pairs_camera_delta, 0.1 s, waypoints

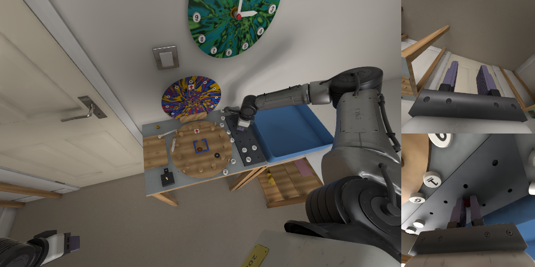R 223 -38 809, -1 51 86, 28 -83 49, 13. L -418 356 453, 0 50 86, -92 34 -20, 40. Base. Head -43 59. Camera 693, 0 -51 -86

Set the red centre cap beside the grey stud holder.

R: position x=+0 y=+0 z=+0 rotation rx=+0.0 ry=+0.0 rz=+0.1 grip=+10 | L: position x=+0 y=-1 z=+0 | base forward=+0 left=+0 turn_left=+0.0 | head pan=-0.8 tilt=-0.4
